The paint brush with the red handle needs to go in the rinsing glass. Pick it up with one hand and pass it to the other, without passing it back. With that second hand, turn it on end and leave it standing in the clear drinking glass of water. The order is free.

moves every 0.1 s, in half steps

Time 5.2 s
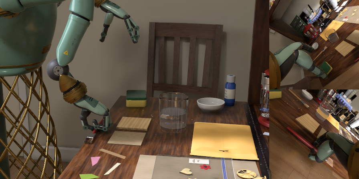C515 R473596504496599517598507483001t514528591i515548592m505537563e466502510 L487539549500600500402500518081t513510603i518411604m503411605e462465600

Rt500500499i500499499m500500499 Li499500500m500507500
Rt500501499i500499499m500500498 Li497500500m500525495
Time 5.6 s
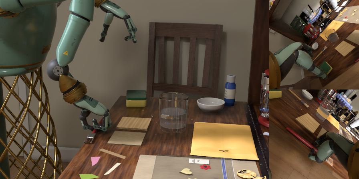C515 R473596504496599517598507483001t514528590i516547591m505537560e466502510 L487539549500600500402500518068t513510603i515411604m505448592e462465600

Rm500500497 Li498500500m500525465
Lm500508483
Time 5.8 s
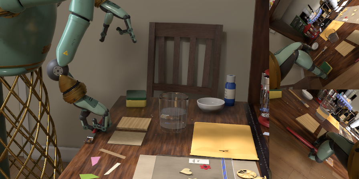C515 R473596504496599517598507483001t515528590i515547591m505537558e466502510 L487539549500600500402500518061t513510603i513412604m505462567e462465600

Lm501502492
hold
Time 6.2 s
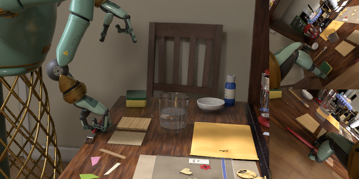C515 R473596504496599517598507483001t515528590i516547591m505537558e466502510 L487539549500600500402500519060t513510603i513411604m505464562e462465600

R504490499t501507497i501494497m500500498 L500500502490514492500t500490499i499511497
R512480497501496498500m500500497 L501500504483522488500t500488494i500511494
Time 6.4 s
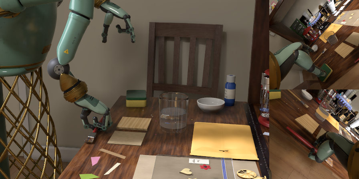C515 R474594504496598517598507483000t515529590i516547591m505537556e466501510 L488539549504600495403505525048t513503604i512421604m506464562e462465602

R514476499505488488500 L499500504481526488500t500487488i500513486
R514476499509480479500m500500498 L500500502481528488500t500489488i500511489
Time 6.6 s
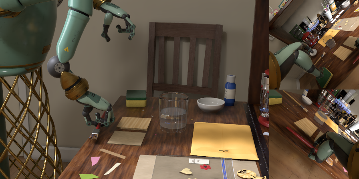C515 R476592504501598519599501489000t515529590i516547591m505537555e465499508 L488539549507599487407511535035t513494596i513429595m506464562e463465607

R515476500513476478500m500501498 L500500500481526488500t501488492i501510494
R515474500513476478500 L500502500481526488500t501489496i502510498
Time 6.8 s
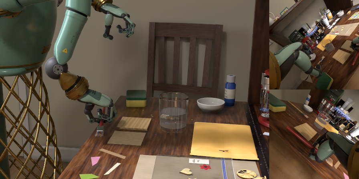C515 R478590504505597523600495496000t515529590i516547591m505537554e465499504 L489539549509598480410517541028t513489592i513434592m506464562e465468612

R515474500511476479500 L500502500479528489500t501491499i501505500
R515474502511476479500 L500502500478528487500t500497500i500505500
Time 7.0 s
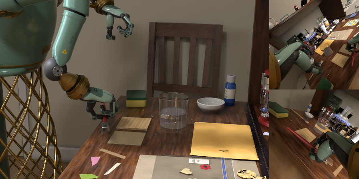C515 R480587504511595528599487505000t515529590i516547591m505538553e464499500 L489539548511595472416524549019t514483591i514439591m506464562e468472618

R514474507511476479500 L500502500480526486500
R515472509511476479500 L502504500481526488500i500502500
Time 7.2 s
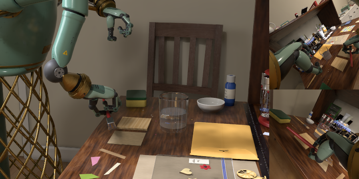C515 R482583505517592535596477516000t515529590i516547591m505538553e463499498 L489540548512591461425534556017t514482591i514441592m506464562e471477623

R514472507509476479500e498506490 L501502498481526488500t500499500
R515472509510474481500 L501502498480526486500
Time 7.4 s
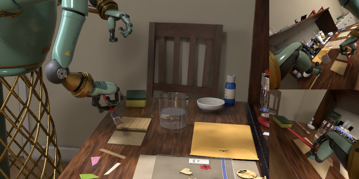C515 R484579505520589540592468524000t515529590i516547591m505538553e463499496 L490540547512588453432542561017t514482591i514441592m506464562e472484629

R516472513512474481500 L501502498478528487500t500498499i500503499
R517472512512474481500 L501502498478528487500i500499500
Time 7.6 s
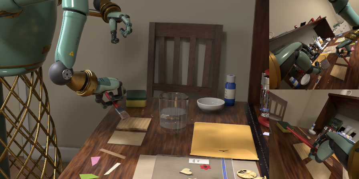C515 R486576507522586546586461532000t515529590i516547591m505538553e462499495 L490540546510583445441550564015t514481591i514443591m506464562e473491634

R516472515510474481500 L501504496480526486500t500499500i500499500
R516470517510474481500 L500504494480526486500
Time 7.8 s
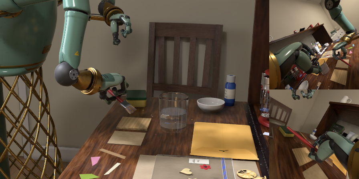C515 R488573509523583551579453539000t515529590i516547591m505538553e462499495 L490540545508578438451558565015t514480590i514441591m506464562e473498638

R517470518510474481500 L500502494480528486500
R517470518510474481500 L499502494481528488500
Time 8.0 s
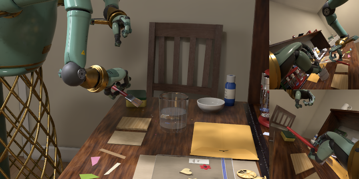C515 R490570510523580555574448544000t515529590i516547591m505538553e462499495 L490540545506574433458563566015t514480591i514441591m506464562e472507641

R515472519508476484500 L499504496481524490500
R513472519507476486500 L501506496483522490500
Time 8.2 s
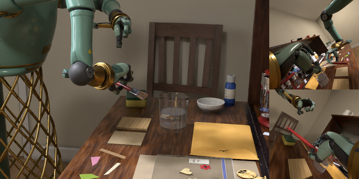C515 R493566513522576561564441550000t515529590i516547591m505538553e462499495 L491541544501568426469570564015t514480591i514441591m506464562e470518643

R516470523509476485500 L502508493483522488500e477608483
R517468527508474484500 L502506493481524488500e480594470
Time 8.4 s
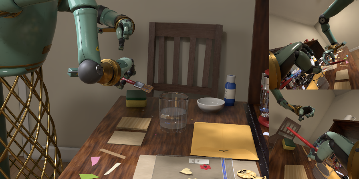C515 R495562516520573566555436554000t515529590i516547591m505538553e462499495 L491542543497563422479575562015t514480591i514441591m506464562e467530642

R517468529508472484500 L502502491479526489500
R518466531508472484500 L502504491480526486500
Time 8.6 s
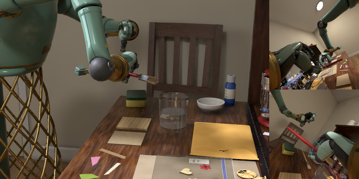C515 R497559519517570570545432558000t515529590i516547591m505538553e463500496 L492542542492557418488581558015t514480591i514441591m506464562e465538638

R518464533508472484500 L500506490480526486500
R519464534508472484500 L500506490481526488500
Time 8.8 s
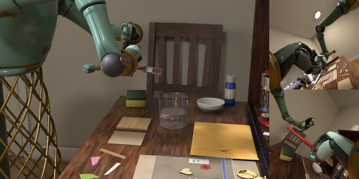C515 R499556522514568572536428560000t515529590i516547591m505538553e463500498 L492543541487553416496584553015t514480591i514441591m506464562e465543633

R517466535506472484500e502514501 L500506490481526488500
R516470533505474486500e502518500 L499504488481526488500e524504447
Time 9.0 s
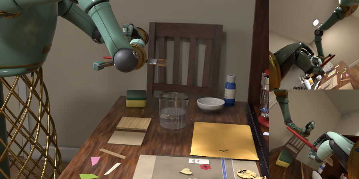C515 R501552526509565575525425562000t515529590i516547591m505538553e464501498 L492543540481547414505588547015t514480591i514441591m506464562e466546627

R509480520504484491500 L498502492487518491500e522494464
R500492508
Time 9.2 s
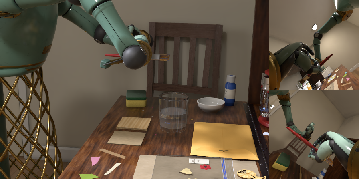C515 R503549529506564577517424562000t515529590i516547591m505538553e464502499 L492544539475542413512591541015t514480591i514441591m506464562e469545623

hold
L496498501500500500500
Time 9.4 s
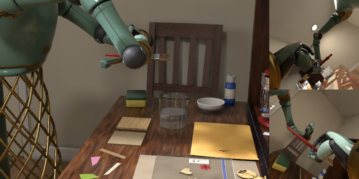C515 R502549529506564577517423562000t515529590i516547591m505538553e464502499 L492543539475542413512591541015t514480591i514441591m506464562e469545623

hold
hold
hold
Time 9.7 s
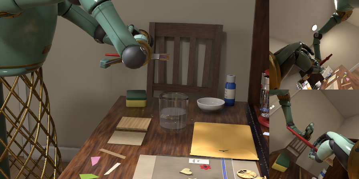C515 R502549529507564577518423562000t515529590i516547591m505538553e464502499 L492543539475542413512591540015t514480591i514441591m506464562e469545623

hold
hold
R494498501 L494500501
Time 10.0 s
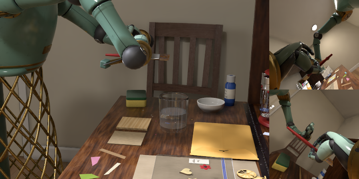C515 R502549529507564577518423562000t515529590i516547591m505538553e464502499 L492543539475542413512591541015t514480591i514441591m506464562e469545623

hold
R494500501
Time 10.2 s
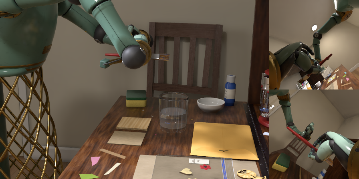C515 R502549529507564577518423562000t515529590i516547591m505538553e464502499 L492543539475542413512591541015t514480591i514441591m506464562e469545623

L496498501
hold
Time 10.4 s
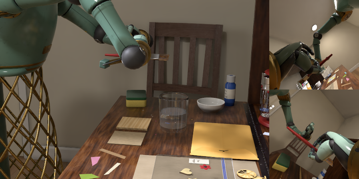C515 R502549529507564577518423562000t515529590i516547591m505538553e464502499 L492543539475542413512591541015t514480591i514441591m506464562e469545623

L494502493500498500500
L492512477500496500500
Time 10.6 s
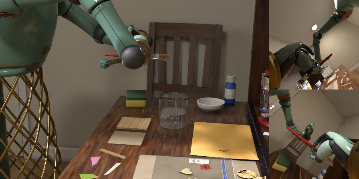C515 R502549529507564577518423562000t515529590i516547591m505538553e464502499 L491544538476542412511591541015t514480591i514441591m506464562e469545623

L489518466500496500500
L489518464
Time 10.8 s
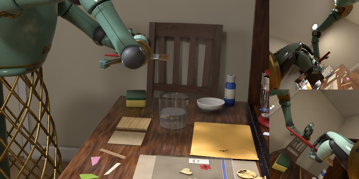C515 R502549529507564577518423562000t515529590i516547591m505538553e464502499 L491546535477542412510591541015t514480591i514441591m506464562e468547621

L488516468500498498500
L490512476
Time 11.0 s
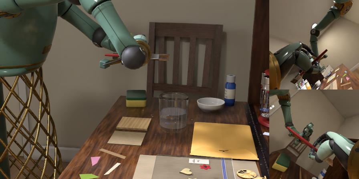C515 R502549529507564577518423562000t515529590i516547591m505538553e464502499 L489548530478542412511591540015t514480591i514441591m506464562e468548618

L492508485500498500500
L494502493
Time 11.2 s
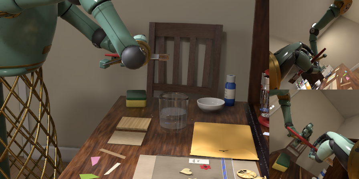C515 R502549529507563577518423562000t515529590i516547591m505538553e464502499 L489549528478542412510591541015t514480591i514441591m506464562e468548617

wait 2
L499500502
hold
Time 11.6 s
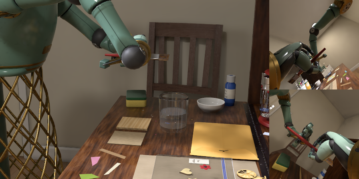C515 R502549529507564577518423562000t515529590i516547591m505538553e464502499 L489549528478542412510591541015t514480591i514441591m506464562e468548616

Lt501495500i501505500
hold
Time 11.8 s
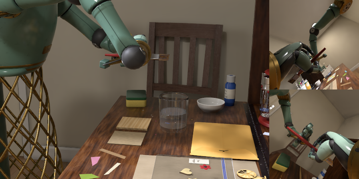C515 R502549529507564577518423562000t515529590i516547591m505538553e464502499 L489549528478542412510591541012t514478591i515444591m506464562e468548616

Li500505500
Li500505500
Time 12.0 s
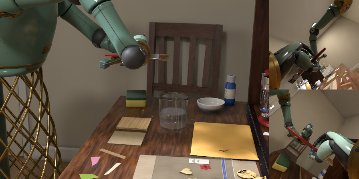C515 R502549529507563577518423562000t515529590i516547591m505538553e464502499 L489549528478542412510591541008t515475591i515446591m506464562e468548616

Lt500499500i500505501
Lt500498499i501505500
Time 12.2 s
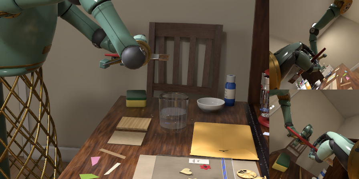C515 R502549529507564577518423562000t515529590i516547591m505538553e464502499 L489549528478542412510591541006t515475591i515449592m506464562e468548616

Lt500497500i501505500
Lt500497500i501505500
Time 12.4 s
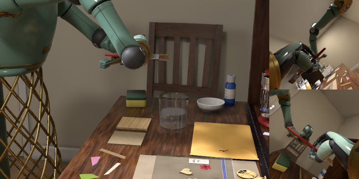C515 R502549529507564577518423562000t515529590i516547591m505538553e464502499 L489549528478542412510591541002t515473591i516452592m506464562e468548616

Lt500497500i500505500
Lt500500499i500501499
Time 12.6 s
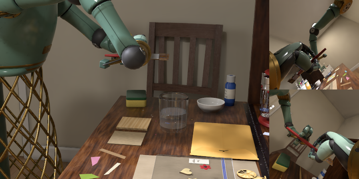C515 R502549529507564577518423562000t515529590i516547591m505538553e464502499 L489549528478542412510591541001t515473591i515454593m506464562e468548616

Lt500498498i500502497m500500499
Lt501495497i501504496m500500497
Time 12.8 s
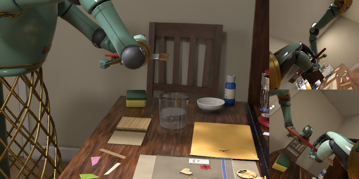C515 R502549529507563577518423562000t515529590i516547591m505538553e464502499 L489549528478542412510591541001t515473590i516454591m506464562e468548616

Li501505497
Lt501494498i501506498m500500497
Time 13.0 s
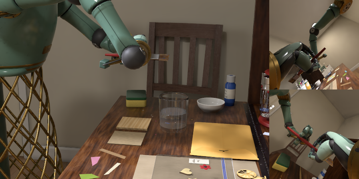C515 R502549529507563577518423562000t515529590i516547591m505538553e464502499 L489549528478542412510591541000t515472590i516454591m506464560e468548616

Lm500500497
hold
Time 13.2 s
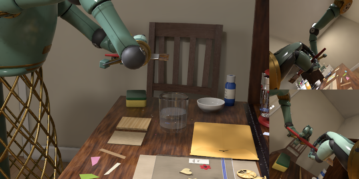C515 R502549529507564577518423562000t515529590i516547591m505538553e464502499 L489549528478542412510591541000t515472590i516455591m506464558e468548616

Lm500500497
Rt500503499i501496499
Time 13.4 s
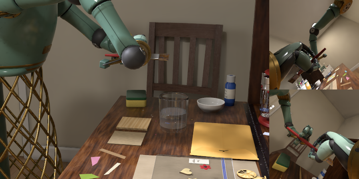C515 R502549529507564577518423562000t515529590i516547591m505538553e464502499 L489549528478542412510591541000t515472590i516455591m506464557e468548616

Rt500501500i500499500
Rt500499500i500501500 Lm500500498
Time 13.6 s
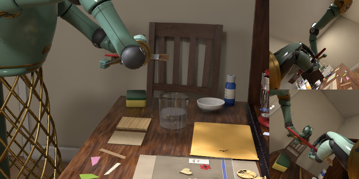C515 R502549529507563577518423562001t515528591i516547592m505538553e464502499 L489549528478542412510591541000t515472590i516455591m506464555e468548616

Rt500498499i499503499
Rt500496500i499504499
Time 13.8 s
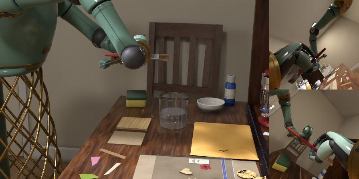C515 R502549529507563577518423562003t515527590i515548591m505538553e464502499 L489549528478542412510591541000t515472590i516455591m506464554e468548616

Rt500494500i499507500m500500501 Lm500499499
Rt499491501i499510500m500499505
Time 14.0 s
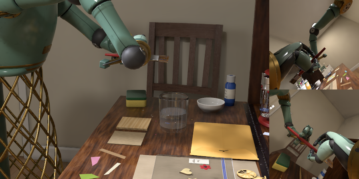C515 R502549529507563577518423562009t514523590i515553591m505538554e464502499 L489549528478542412510591541000t515472590i516455591m506463553e468548616

Rt499494500m500500505
Rm500500505
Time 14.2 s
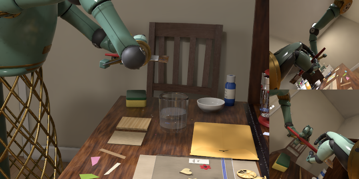C515 R502549529507564577518423562015t514519591i514558591m505537557e464502499 L489549528478542412510591541000t515472590i516455591m506463553e468548616

Rm500500505
R497494495
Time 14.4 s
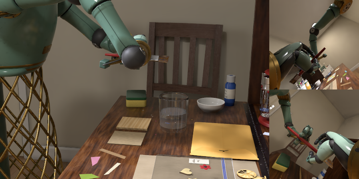C515 R502549529507564577518423562017t514519590i514559591m505537560e464502499 L489549528478542412510591541001t515472590i516455591m506463553e468548616

R494480477
R492468461500504500500e488488470 L500496498501498504500
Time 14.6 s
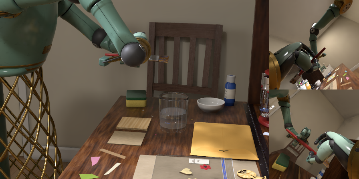C515 R502546525507564577518423562017t513519590i514560591m505537562e463501497 L489549528478542412510591541001t515472590i516455591m506463553e468548616

R490466453498510500500e481474464 L508488492500494515500
R489466449495516503500 L517482487498490525500
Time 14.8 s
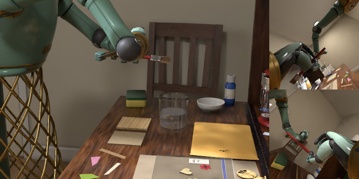C515 R501542519511565576521424562017t513519590i514560591m505537562e461497493 L491547527478540411502591541001t515472590i516455591m506463553e468548616

R488470451493524504500 L521480484498488532500
R489476455493532504500 L523478484498488532500
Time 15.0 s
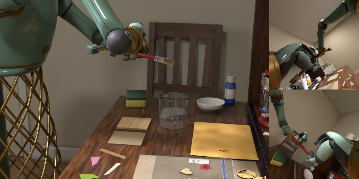C515 R500539513518567572529426561017t513519590i514560591m505537562e458492491 L494545525477537410488591540001t515472590i516455591m506463553e468548615

R490480459491534504500 L523480486498488532500
R488484462491532504500 L523482486498486533500
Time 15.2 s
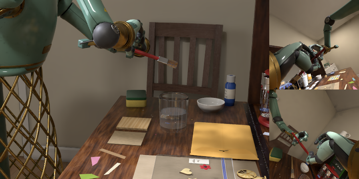C515 R500538509524569568537428559017t513519590i514560591m505537562e455486490 L496543523477534409479590539000t515472590i516455591m506463553e469548614

R488488462491532504500 L523482486496486534500
R490492461491534504500 L523482486496486532500
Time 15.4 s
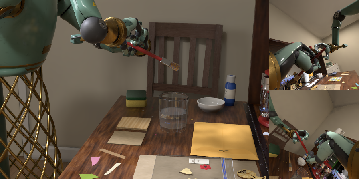C515 R499536503533572561547432556017t513519590i514560591m505537562e452482489 L500540521477529407462585536000t515472590i516455591m506463553e469548612

R490496461491534504500 L523484484498486532500
R492500469491528504500 L523486484498488533500
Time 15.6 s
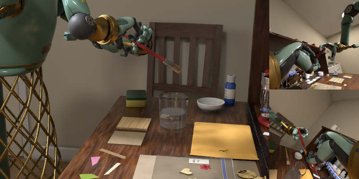C515 R499536500538574555554434552017t513519590i514560591m505537562e450479489 L502539519478526406453581534000t515472590i516455591m506463553e469548611

R495500487495514503500 L521486486498488533500
L523486486498486532500
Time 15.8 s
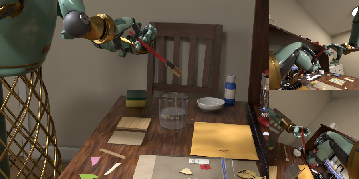C515 R498536497540576551558436550017t513519590i514560591m505537562e449477489 L505537517480522405438572530000t515472590i516455591m506463553e470548610

L523488486498486532500
R499500502 L521490486498486532500
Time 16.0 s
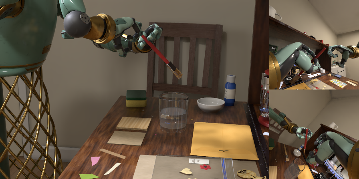C515 R498536498540576551558436550017t513519590i514560591m505537562e449477489 L508536515482520404430566527000t515472590i516455592m506463553e470547608

L521490484498486532500
L521490484498488533500
